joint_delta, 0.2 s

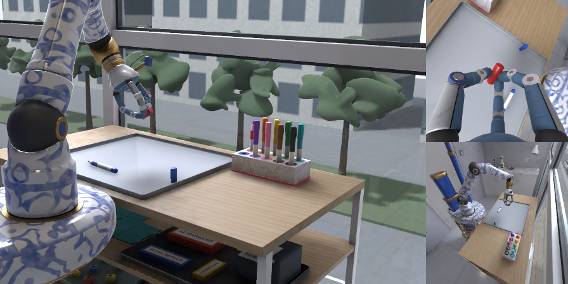R joints -34 31 14 90 -40 84 -131, 467 199 932, 18 -59 -79, -98 -21 -7, 9, tips 0 -18 146, 7 7 142, -5 7 143. Torso joints 428. Base. Camera -383 -937 1222, 68 69 -25, 71 -70 2

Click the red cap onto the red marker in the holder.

R473558428457391551472491t500516492i490492493m512488490
